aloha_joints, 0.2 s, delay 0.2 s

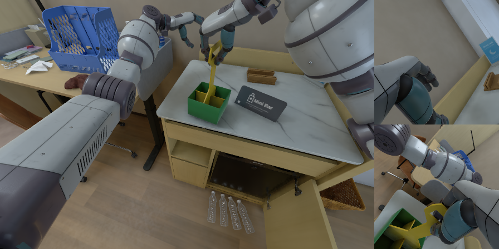R joints 99 36 -42 113 73 -88 -7, 711 -61 1134, 25 -6 -97, 41 91 5, 0, tips 21 47 152, 30 65 154, 6 65 154. L joints 103 5 -17 35 83 -61 -63, 1076 -6 1087, 32 -56 -76, -38 66 -65, 70, tips 21 -12 153, 30 -103 154, 6 -103 155. Torso joints 398. Base. Head 3 49. Camera 227 4 1346, 66 3 -75, 5 -100 0
[1.800, 0.080, -0.297, 0.609, 1.452, -1.060, -1.097, 0.59, 0.021, -0.012, 0.153, 0.030, -0.103, 0.154, 0.006, -0.103, 0.155, 1.724, 0.628, -0.735, 1.973, 1.267, -1.530, -0.119, 0.00, 0.021, 0.047, 0.152, 0.030, 0.065, 0.154, 0.006, 0.065, 0.154, 0.398, 0.000, 0.000, 0.000, 0.052, 0.849]

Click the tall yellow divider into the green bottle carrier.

[1.799, 0.081, -0.297, 0.610, 1.451, -1.060, -1.096, 0.59, 0.021, -0.012, 0.153, 0.030, -0.104, 0.154, 0.006, -0.104, 0.155, 1.720, 0.629, -0.736, 1.974, 1.265, -1.528, -0.120, 0.00, 0.025, 0.073, 0.141, 0.029, 0.047, 0.146, 0.007, 0.055, 0.149, 0.398, 0.000, 0.000, 0.000, 0.052, 0.849]
